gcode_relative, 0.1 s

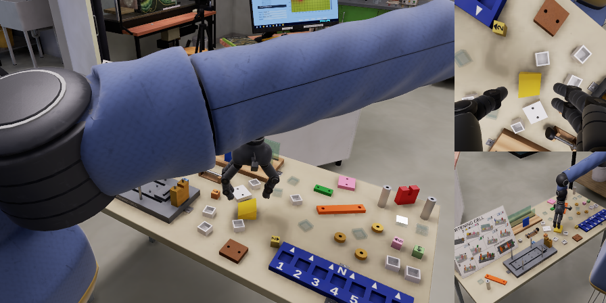R 630 -336 85, 0 2 -100, -26 97 2, 83, tips 0 -53 177, 15 52 178, -15 52 178. Base. Camera -160 -498 727, 81 24 -53, 29 -96 2

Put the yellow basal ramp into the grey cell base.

G91 G1 X-0.4 Y0.8 Z-7.5 A0.0 B0.0 C0.0 S83.2
